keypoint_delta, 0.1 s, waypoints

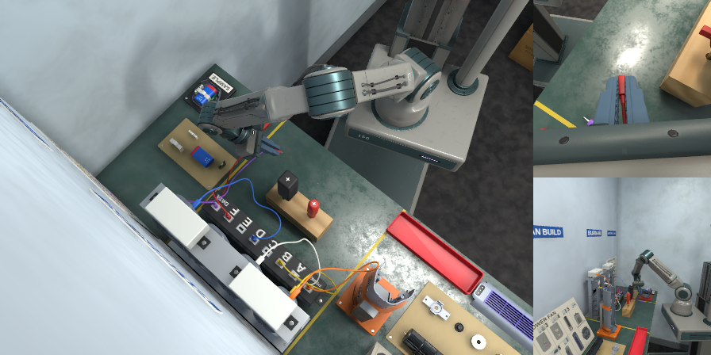R -42 1231 530, 67 74 -9, -12 -2 -99, 7. Camera 1351, -5 94 34, 100 5 0

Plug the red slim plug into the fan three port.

R511442505447532458440529473
